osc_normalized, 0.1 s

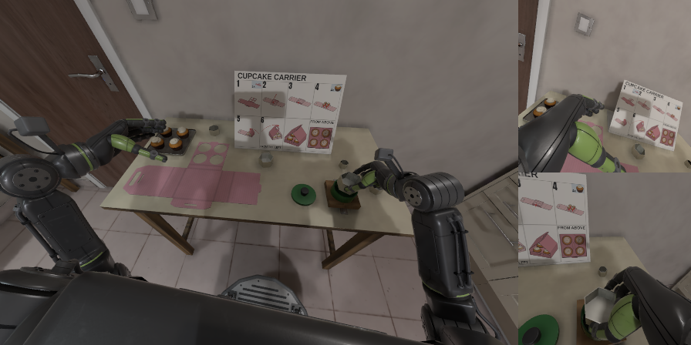R 466 -220 92, 20 45 -87, 91 -42 -1, 37, tips 15 10 124, 15 80 125, 6 45 63, -10 43 55, -22 42 51. L 388 315 246, 46 -76 -46, -88 -44 -16, 96, tips 15 12 123, 21 -106 124, 4 -106 125, -13 -107 122, -28 -104 102. Base. Head 10 51. Camera 96 13 533, 62 11 -78, 17 -99 0

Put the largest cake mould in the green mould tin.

[-0.002, 0.001, -0.020, -0.007, -0.001, 0.007, 0.55, 0.000, 0.000, 0.000, 0.000, 0.000, 0.000, 0.000, 0.000, 0.000, 0.000, 0.000, 0.000, 0.000, 0.000, 0.000, 0.000, 0.000, 0.000, 0.000, 0.000, 0.000, -1.00, 0.000, 0.000, 0.000, 0.000, 0.000, 0.000, 0.000, 0.000, 0.000, 0.000, 0.000, 0.000, 0.000, 0.000, 0.000, 0.000, 0.000, 0.000, 0.000, 0.000]
